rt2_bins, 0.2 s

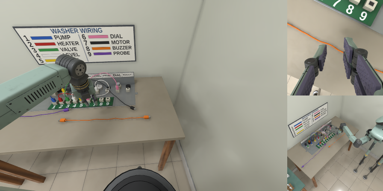R 667 241 142, 25 11 -96, 42 -91 0, 29. Base. Head -5 42. Camera 239 -7 554, 74 -6 -67, -9 -100 0

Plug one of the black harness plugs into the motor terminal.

0 142 93 123 112 163 154 193 128 128 128 128 128
